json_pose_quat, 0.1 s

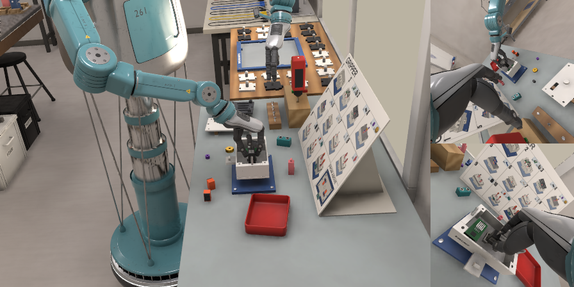R 534 -120 884, 4 0 -100, 84 55 3, 7, tips 15 31 124, 15 62 126, 7 45 65. L 462 147 1018, 0 0 -100, -34 94 0, 96, tips 15 12 123, 21 -106 124, 4 -106 125. Base. Camera 1156 -1082 1599, -53 68 -51, 82 57 -9
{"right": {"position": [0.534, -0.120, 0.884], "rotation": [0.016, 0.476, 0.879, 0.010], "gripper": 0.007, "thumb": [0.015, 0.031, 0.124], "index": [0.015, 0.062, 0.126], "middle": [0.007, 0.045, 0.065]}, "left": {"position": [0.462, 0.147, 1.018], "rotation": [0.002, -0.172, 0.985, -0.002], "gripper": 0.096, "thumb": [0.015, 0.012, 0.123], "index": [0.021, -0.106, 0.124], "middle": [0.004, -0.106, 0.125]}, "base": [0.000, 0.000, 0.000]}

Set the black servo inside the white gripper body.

{"right": {"position": [0.534, -0.120, 0.890], "gripper": 0.000, "thumb": [0.016, 0.038, 0.122], "index": [0.016, 0.054, 0.124]}}
